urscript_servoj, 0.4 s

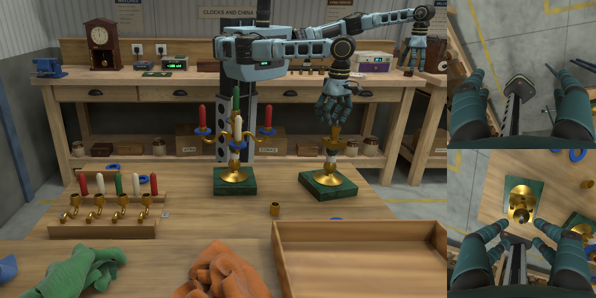R joints 95 27 -89 54 -87 96 -50, 610 -217 245, -1 1 -100, -21 -98 -1, 38, tips 18 -27 131, 19 27 131, -19 27 131, -19 -26 131. L joints 119 54 -113 57 -77 100 -47, 535 474 330, 0 0 -100, 69 -73 0, 112, tips 19 66 131, 19 -66 131, -19 -66 131, -19 66 131. Torso joints 685. Base. Camera 1147 -1086 574, -71 57 -42, 62 79 1
servoj([1.6627, 0.4658, -1.5515, 0.9386, -1.5255, 1.6701, -0.8811]) # right
rq_move(168) # right
set_thumb([0.018, -0.027, 0.131]) # right
set_index([0.019, 0.027, 0.131]) # right
set_middle([-0.019, 0.027, 0.131]) # right
set_ring([-0.019, -0.026, 0.131]) # right
servoj([2.0837, 0.9508, -1.9699, 0.9867, -1.3466, 1.7493, -0.8153]) # left
rq_move(0) # left
set_thumb([0.019, 0.066, 0.131]) # left
set_index([0.019, -0.066, 0.131]) # left
set_middle([-0.019, -0.066, 0.131]) # left
set_ring([-0.019, 0.066, 0.131]) # left
set_torso([0.685])
set_base([0.000, 0.000, 0.0000])

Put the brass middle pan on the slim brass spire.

servoj([1.7698, 0.7284, -1.5039, 1.2473, -1.4787, 1.8070, -0.8206]) # right
set_index([0.019, 0.028, 0.131]) # right
set_middle([-0.019, 0.026, 0.130]) # right
set_ring([-0.019, -0.027, 0.131]) # right
set_base([0.000, 0.000, 0.0001])
